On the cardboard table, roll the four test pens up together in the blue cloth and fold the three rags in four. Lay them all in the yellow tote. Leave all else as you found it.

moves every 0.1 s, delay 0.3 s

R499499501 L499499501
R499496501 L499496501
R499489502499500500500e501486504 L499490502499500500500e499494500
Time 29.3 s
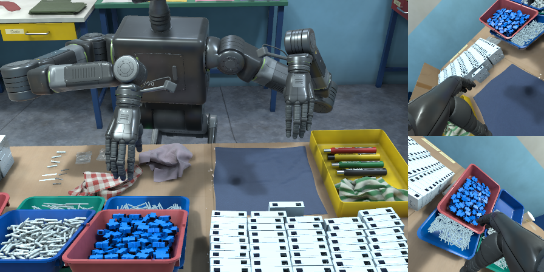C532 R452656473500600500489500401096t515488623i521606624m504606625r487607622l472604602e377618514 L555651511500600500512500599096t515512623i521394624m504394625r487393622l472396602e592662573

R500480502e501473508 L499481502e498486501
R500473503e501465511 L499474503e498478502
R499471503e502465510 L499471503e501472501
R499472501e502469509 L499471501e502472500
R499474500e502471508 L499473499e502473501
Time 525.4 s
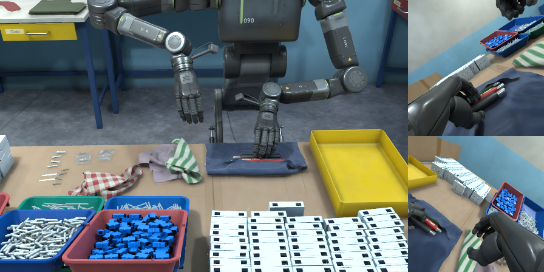C532 R491661538515599493511491401030t515524624i521569625m504569625r487570622l473572609e415600607 L539695538482586451507550586026t515475625i522435625m504434625r487437622l472436610e626663602

R503513513494500500500t500497500i500504500m500503500r500503500l500503500 L504483508t500501500i500497500m500498500r500494500l500491500
R505516516492500500500t500492500i500508500m500507500r500507500l500507500 L510487513499500500500t500506500i500492500m500493500r500490500l500489500
R507519520490500500500t500493500r500507500 L516492521498500499500t500507500i500491500m500492500r500491500l500489500e516499510
R509521524487500500500 L521495527496500499500e522499516
R510522526486500499500 L524497530496500499500m500497500e524498520
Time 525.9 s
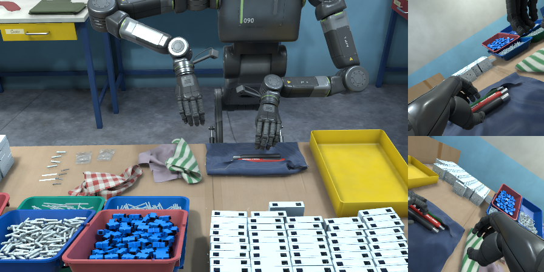C532 R493668545516597481511479403040t515520624i521574625m504574625r487575622l473577609e414604611 L541688542482585451506551586037t515480625i522428625m504428625r487427622l472426610e628663604

R511522526486500499500m500501500 L525498531496500499500i499499500e525497523
R511522526486501500500t500497500i500502500m500503500r500502500l500503500 L526499531496499499500t500501500i499499500m500499500r500499500l500498500e525496524
R511521526486501500500 L524500530496499500500t500502500i500497500m500497500r500497500l500497500e523495524
R511522526486500500500i500502500r500502500 L523503529495500499500e522495523
R511522525487500500500 L519508527495500499500e518496523
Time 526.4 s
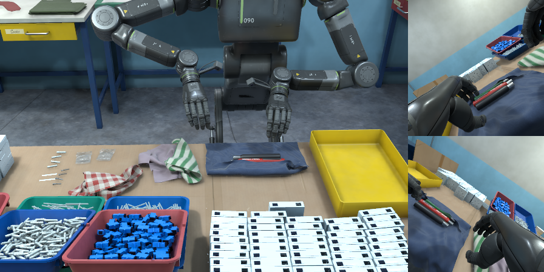C532 R498679556516591461510459409046t515517624i521577625m504577625r487578622l473580609e416615613 L552686556484582445507556582046t515484625i521423625m504423625r487423622l472421610e641662614

R512521524488501500500 L516514525495499499500e512498522
R512520524489501500500 L515516524495498499500e509498520
R511522524489501500500 L514518524494498499500
R509521521490500500500 L511518520494499499500
R507520516492500500500 L508518516495500500500
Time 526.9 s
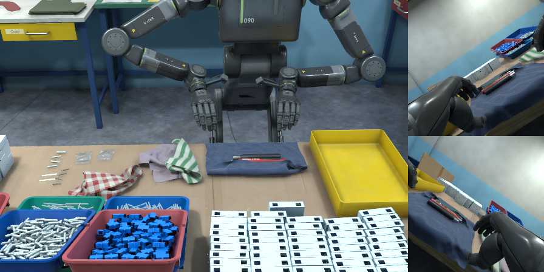C532 R504690570515578440509438422050t515514624i521579625m504579625r487580622l473582609e422632613 L563691571486576437506564576050t515485625i521421625m504420625r487420622l472418610e649660625

R505519512494500500500 L505518511496500500500
R503518508496500499500e512515500 L503518508496500500500
R502512504 L501512504
hold
hold
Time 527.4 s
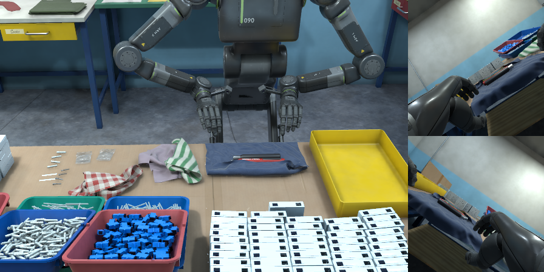C532 R507699577515571431508429430050t515514624i521579625m504579625r487580622l473582609e430644615 L566700578486571431506570571050t515485625i521421625m504420625r487420622l472418610e650661631

R500499499
hold
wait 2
R500500497 L500500498
hold
L500500498
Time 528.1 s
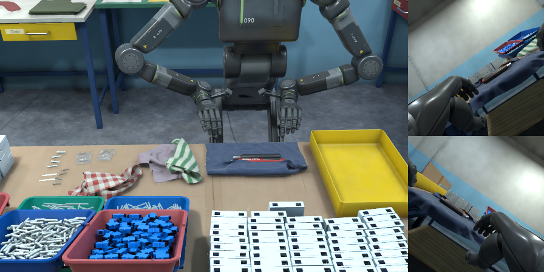C532 R507701577516571431508429430050t515514624i521579625m504579625r487580622l473582609e430645615 L566701578486570430506571570050t515485625i521421625m504420625r487420622l472418610e650661632

hold
hold
R500500499
R500501496498500500500t500495500i500506500m500505500r500505500l500505500 L501501496499500500500t500505500i500495500m500495500r500495500l500495500
R499503490496500500500t500494500m500506500r500506500l500504500 L503503489496499500500t500507500i500494500m500494500r500494500l500494500
R499504485495501500500l500503500 L504505484495499501500
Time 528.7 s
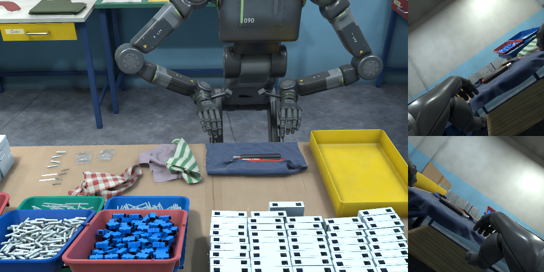C532 R507701577516571431508429430050t515514624i521579625m504579625r487580622l473582609e430645615 L566701578486570430506571570050t515485625i521421625m504420625r487420622l472418610e650661631

R500504482494501499500l500502500 L504506482494500501500
R500503483495500499500 L503505483496500500500
R500502483 L502502483498500500500e498499489
R501500483 L501501483
R501500483 L501500483
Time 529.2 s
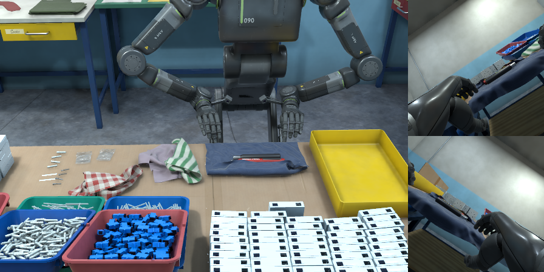C532 R506702570516564425507423436061t515509624i521585625m504585625r487585622l472588609e433646613 L568703570486565425506576564062t515492625i521415625m504415625r487414622l472412610e648662629

R501500484 L501500484500500500500
R500499485 L501499486
R501498488 L501499488
R500498491e501497494 L501498490
R500496495t500501500m500499500r500499500l500499500 L501496494t501497500i500502500m500501500r500501500l500501500
